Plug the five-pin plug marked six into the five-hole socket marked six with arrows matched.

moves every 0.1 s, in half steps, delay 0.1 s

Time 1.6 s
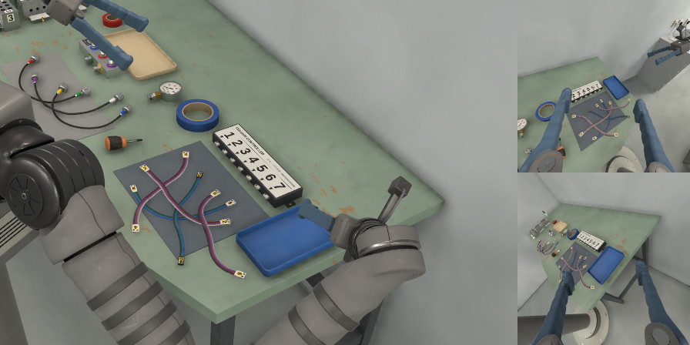C542 R550704445491559580595528490124e496717366 L454671522583556494493501400124e336668569

hold
Le492484501
Le482458500
Le472436499
Le466424497
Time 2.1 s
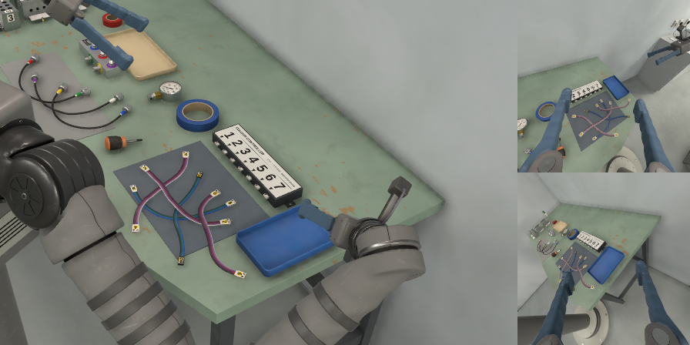C542 R550704445491559580595528490124e496717366 L454671522583556494493501400124e336666569

Le465418494
Le468416491
Le469416487
L503506505498502499460e473434488
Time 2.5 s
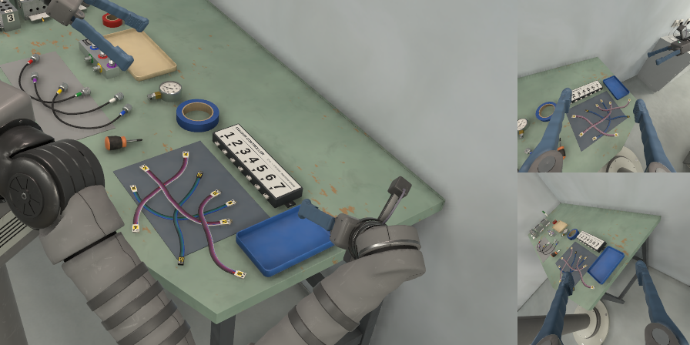C542 R550704445491559580595528490124e496717366 L454671522583556495493501400124e330654568

L517522517494508498460e483480496
L532546530490516494460e490534505
L546574539483524489500
L553594540477528481460
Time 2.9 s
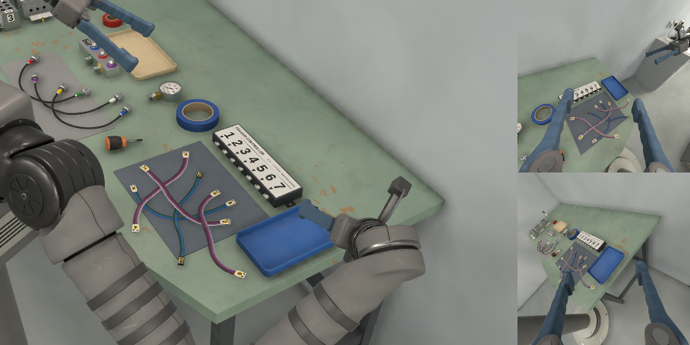C542 R550704445491559580595528490124e496717366 L457675525583554488487498401106e327648567

L551606536474526472460
L549608529472520465460
L544606519471512463460
L544604514473502461460
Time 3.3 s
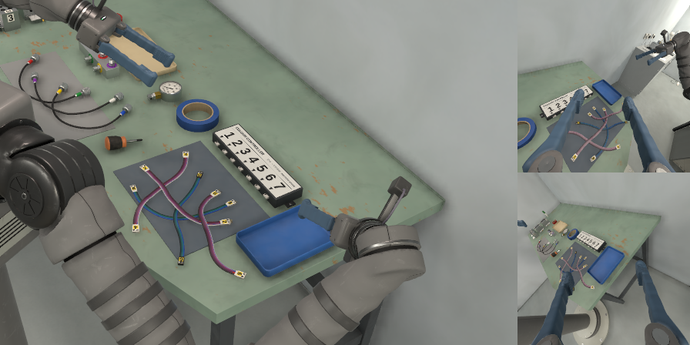C542 R550704445491559580595528490124e496717366 L465691530587539469472487405068e327668568

L542602509474492460468
L543598508477482462500e507644458
L540590502482478466500e519574477
L537582503486474473500e534514497
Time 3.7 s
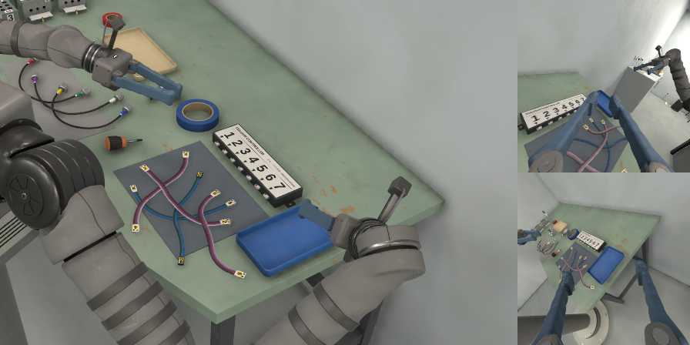C542 R550704445491559580595528490124e496717366 L472707531594516469472480406023e328694563

L537582503490468481500e550488506
L540592508490460487500e564498502
L543604508494454495500
L546608505497450503500
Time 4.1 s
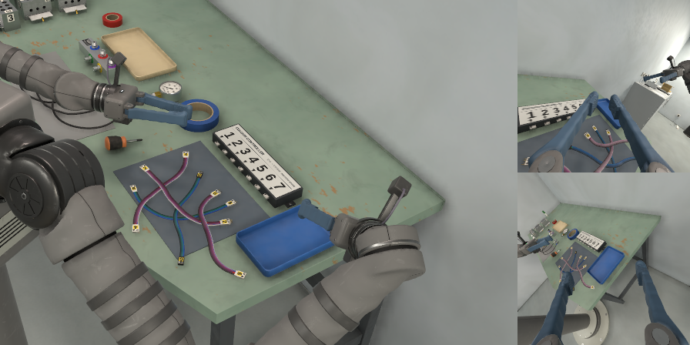C542 R550704445491559580595528490124e496717366 L479720531599503484485475404023e335697563

L545606496499450510500
L545602491501450517500
L541596485502454523500
L540586481502456528500e594544454
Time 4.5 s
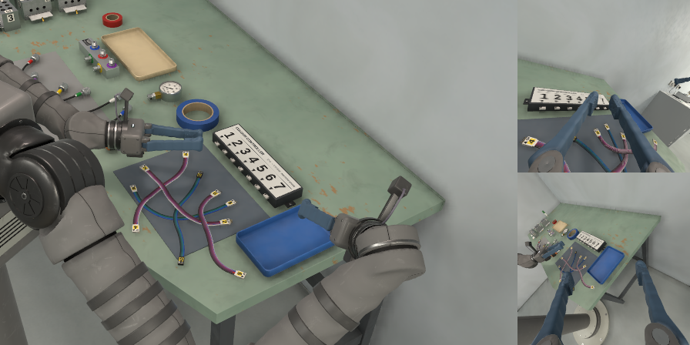C542 R550704445491559580595528490124e496717366 L486736530599507510512475404023e348704559

L537576479502458531500
L535568477501460535500
L531558476500464537500
L527550478499466538500
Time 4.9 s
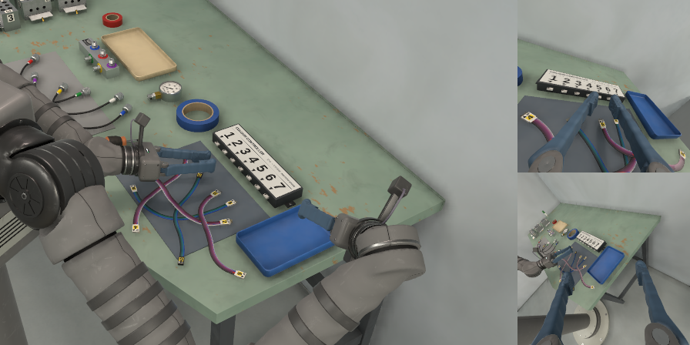C542 R550704445491559580595528490124e496717366 L492748528592523532536480409023e362711551

L521542478496468539500
L516536482495468540500
L510530482493470542500
L505526485491472542500
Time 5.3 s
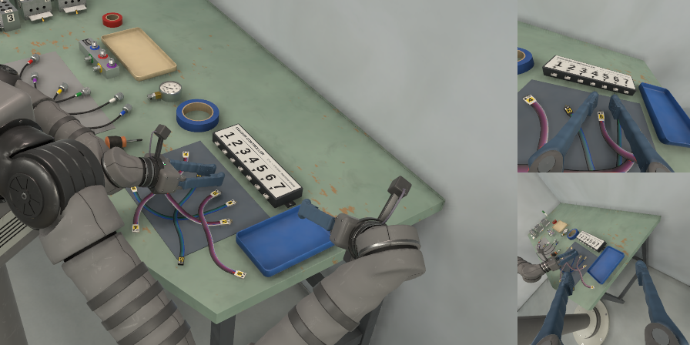C542 R550704445491559580595528490124e496717366 L495755525578541546555488418023e374716542

L499522486489476541500
L495516488490480536500
L493512489491486529500
L494508495493490520500
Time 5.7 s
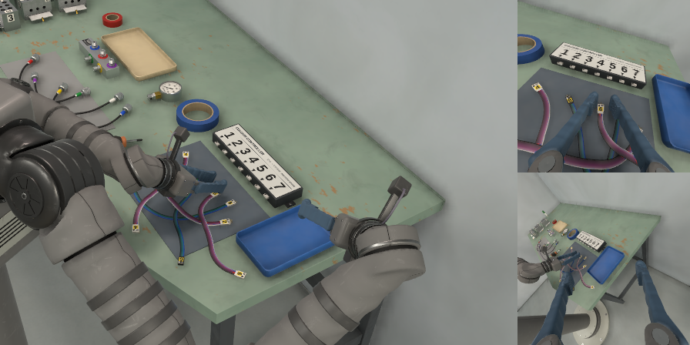C542 R550704445491559580595528490124e496717366 L495759523562559553567497426023e383718534

L495506496497494513500
hold
hold
L500500500499498502500
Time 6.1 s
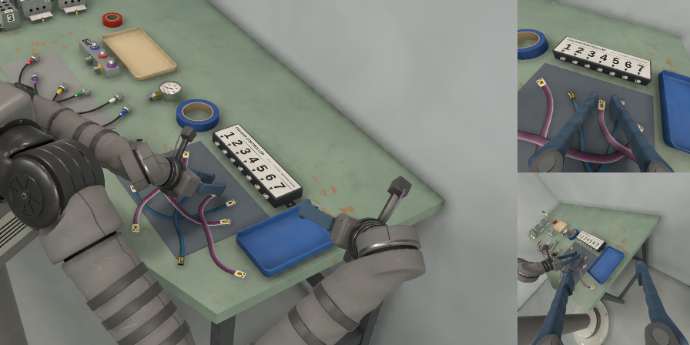C542 R550704445491559580595528490124e496717366 L494759522555564553569500428023e387719530

hold
hold
hold
L505510507
L509518511
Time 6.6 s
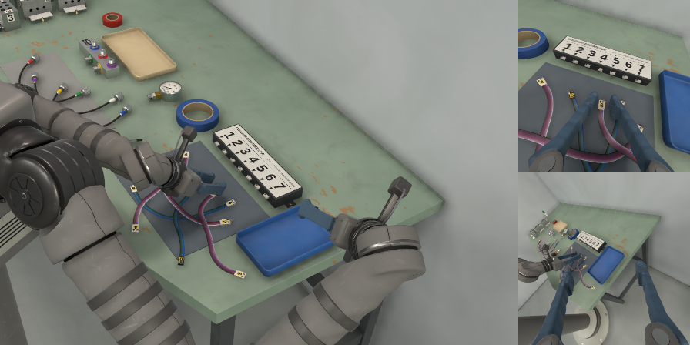C542 R550704445491559580595528490124e496717366 L494759522555565553570500428023e387719530

L509524511499500502500
L508526506
L503524503
L502520501
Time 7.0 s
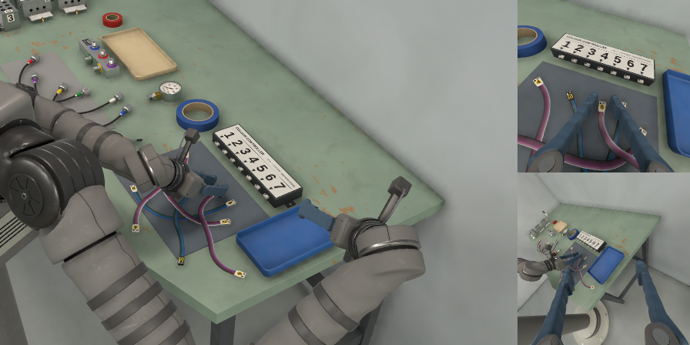C542 R550704445491559580595528490124e496717366 L496763523554565553570500429023e388718530

L500512500
hold
hold
L500506500500500500490
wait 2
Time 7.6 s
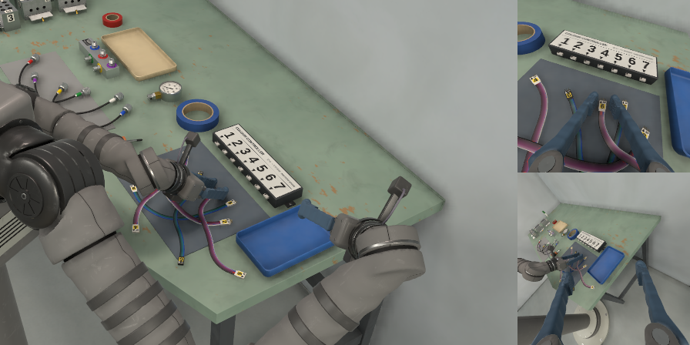C542 R550704445491559580595528490124e496717366 L496765523554565553570500429023e387719529

hold
hold
L499504502500500500497
hold
hold
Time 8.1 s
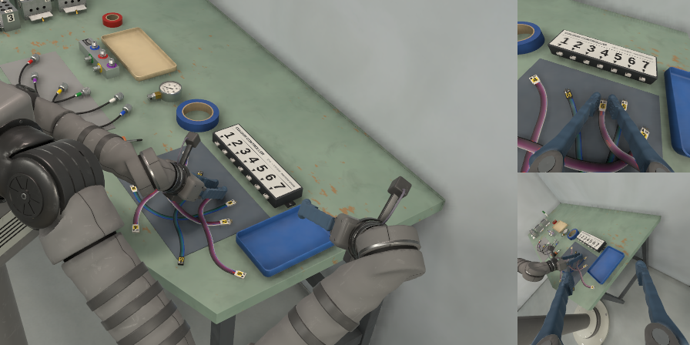C542 R550704445491559580595528490124e496717366 L496765523554565553570500428014e388719529

L499502502
L499490502
L499476502e504488508
L502474501
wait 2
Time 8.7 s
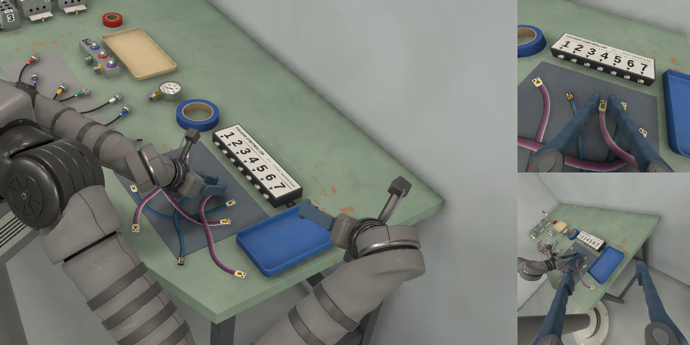C542 R550704445491559580595528490124e496717366 L496762523554565553570500428014e388718530

hold
hold
hold
L523498498503506497500
L548498496505512494500
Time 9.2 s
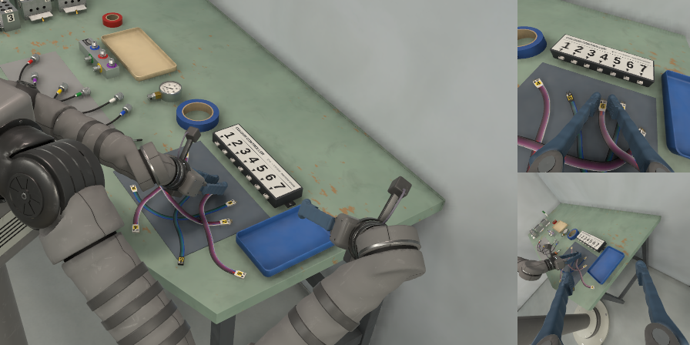C542 R550704445491559580595528490124e496717366 L496761523554565553570500428014e388717530

L581502498509520489500
L599506501512526486500
L594510509512524486500
L575514514508520488500
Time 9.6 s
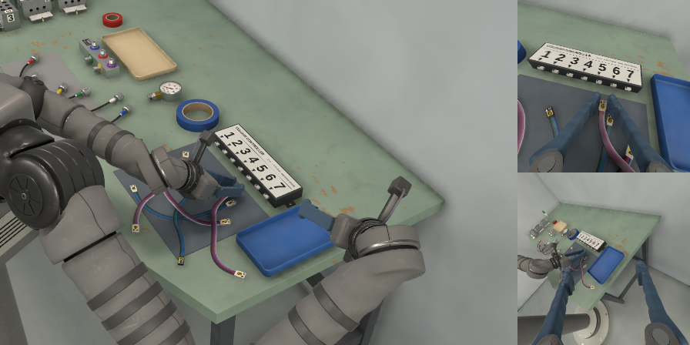C542 R550704445491559580595528490124e496717366 L508762523563560550562500422014e393713529

L551512514
L531512513
L518516510501504498500
L509524505
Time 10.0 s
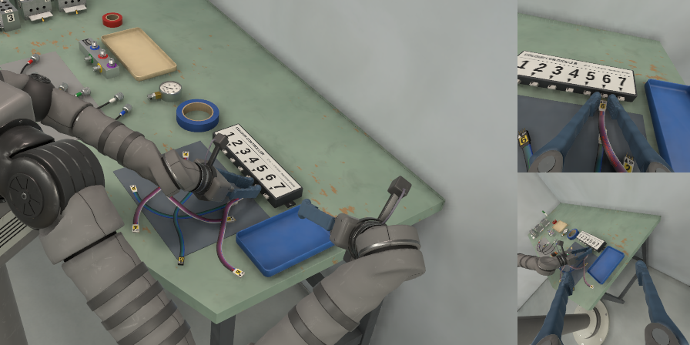C542 R550704445491559580595528490124e496717366 L516764526568556548557500418014e397710527

L503524503
L502526501500500500493
L499526502499500502493
L499524502499500502493
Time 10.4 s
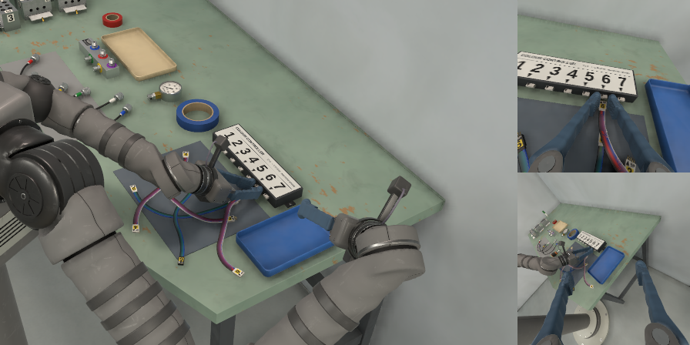C542 R550704445491559580595528490124e496717366 L517765526569554548557500418014e397710527

hold
hold
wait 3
L490504497502498494500
L482484490509498487500
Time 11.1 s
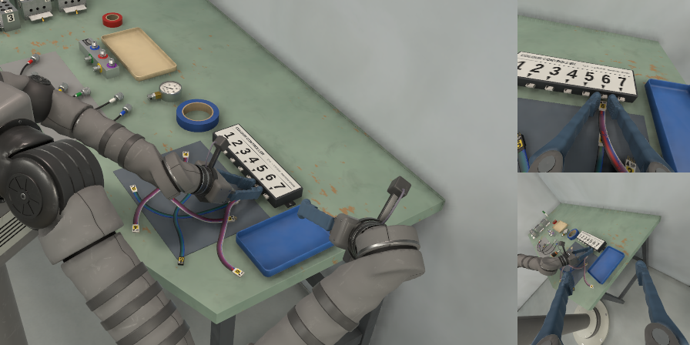C542 R550704445491559580595528490124e496717366 L517765526569554548556500417013e397710527

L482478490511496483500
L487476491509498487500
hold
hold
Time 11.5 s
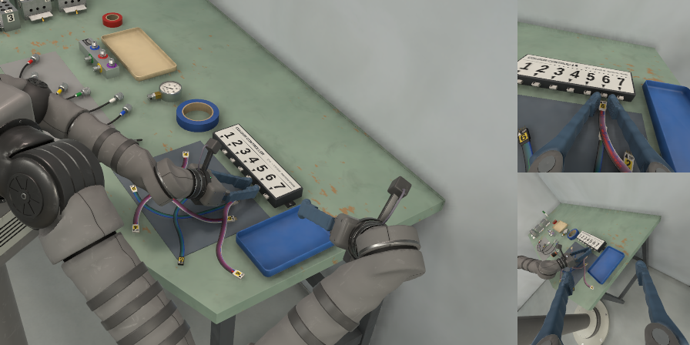C542 R550704445491559580595528490124e496717366 L515762524572547551557500418013e395713527

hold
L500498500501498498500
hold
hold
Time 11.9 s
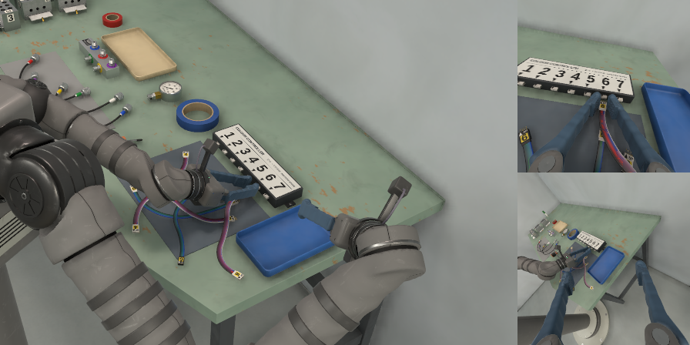C542 R550704445491559580595528490124e496717366 L515762525573545552558500418013e394714527

L500500500500500500500
L500500500501500498500
L500500500505500494500
L497500500510500485500
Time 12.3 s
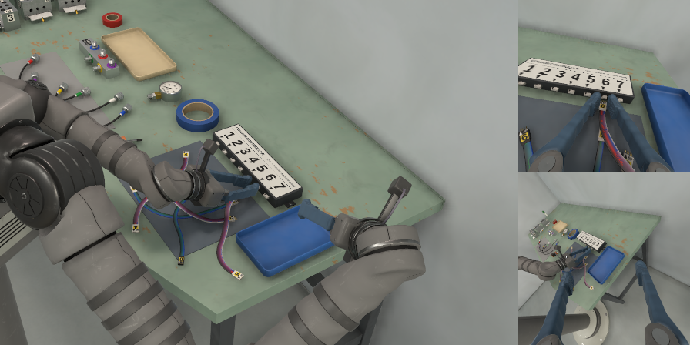C542 R550704445491559580595528490124e496717366 L515761525573544552558500419013e394714527

L497500500515500479500
L497498500517500477500
L498498499513500482500
hold
